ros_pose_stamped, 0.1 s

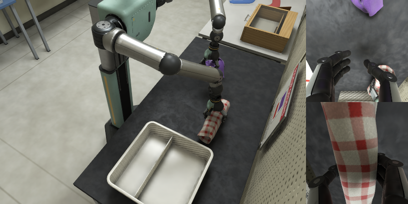R 664 -50 72, 21 0 -98, -98 2 -21, 65, tips 0 -46 145, 23 36 147, 0 36 147, -23 36 147. L 492 218 172, 3 -12 -99, 100 -1 4, 32, tips 0 26 145, 23 -24 146, 0 -24 147, -23 -24 146. Base. Camera 757 -920 1147, -33 56 -76, 86 52 0
right_pose: {position: {x: 0.6639, y: -0.0501, z: 0.0719}, orientation: {x: -0.697, y: 0.709, z: -0.074, w: 0.075}}
right_gripper: {position: 0.0649}
right_thumb: {thumb_x: 0.0000, thumb_y: -0.0462, thumb_z: 0.1446}
right_index: {index_x: 0.0230, index_y: 0.0365, index_z: 0.1466}
right_middle: {middle_x: 0.0000, middle_y: 0.0364, middle_z: 0.1468}
right_ring: {ring_x: -0.0230, ring_y: 0.0362, ring_z: 0.1467}
left_pose: {position: {x: 0.4924, y: 0.2178, z: 0.1719}, orientation: {x: 0.711, y: 0.700, z: -0.031, w: 0.056}}
left_gripper: {position: 0.0321}
left_thumb: {thumb_x: 0.0000, thumb_y: 0.0257, thumb_z: 0.1450}
left_index: {index_x: 0.0230, index_y: -0.0235, index_z: 0.1464}
left_middle: {middle_x: 0.0000, middle_y: -0.0241, middle_z: 0.1465}
left_ring: {ring_x: -0.0230, ring_y: -0.0241, ring_z: 0.1465}
base: {forward: 0.0000, left: 0.0000, turn_left: 0.000}

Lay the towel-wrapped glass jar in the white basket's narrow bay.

right_pose: {position: {x: 0.6569, y: -0.0504, z: 0.1192}, orientation: {x: -0.697, y: 0.709, z: -0.074, w: 0.075}}
right_gripper: {position: 0.0500}
right_thumb: {thumb_x: 0.0000, thumb_y: -0.0188, thumb_z: 0.1401}
right_index: {index_x: 0.0230, index_y: 0.0204, index_z: 0.1436}
right_middle: {middle_x: 0.0000, middle_y: 0.0199, middle_z: 0.1438}
right_ring: {ring_x: -0.0230, ring_y: 0.0203, ring_z: 0.1437}
left_pose: {position: {x: 0.4916, y: 0.2179, z: 0.1721}, orientation: {x: 0.711, y: 0.700, z: -0.031, w: 0.056}}
left_thumb: {thumb_x: 0.0000, thumb_y: 0.0255, thumb_z: 0.1451}
left_index: {index_x: 0.0230, index_y: -0.0236, index_z: 0.1463}
left_middle: {middle_x: 0.0000, middle_y: -0.0243, middle_z: 0.1465}
left_ring: {ring_x: -0.0230, ring_y: -0.0242, ring_z: 0.1464}
base: {forward: 0.0000, left: 0.0001, turn_left: 0.000}
